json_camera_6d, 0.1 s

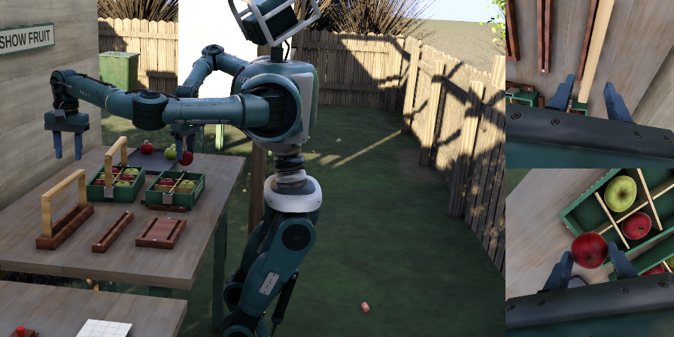R -237 -51 1936, -5 95 31, -48 25 -84, 54. L -520 -38 1567, -5 95 30, -99 -9 10, 46. Base. Camera 685, 5 -95 -31
{"right": {"position": [-0.237, -0.051, 1.936], "rotation": [0.873, 0.191, -0.448, -0.484, 0.249, -0.839], "gripper": 0.054}, "left": {"position": [-0.520, -0.038, 1.567], "rotation": [-0.120, 0.294, -0.948, -0.991, -0.086, 0.099], "gripper": 0.046}, "base": [0.000, 0.000, 0.000]}

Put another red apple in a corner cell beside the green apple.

{"right": {"position": [-0.215, -0.039, 1.920], "rotation": [0.873, 0.186, -0.451, -0.486, 0.248, -0.838], "gripper": 0.052}, "left": {"position": [-0.520, -0.039, 1.566], "rotation": [-0.120, 0.294, -0.948, -0.991, -0.086, 0.099], "gripper": 0.046}, "base": [0.000, 0.000, 0.000]}
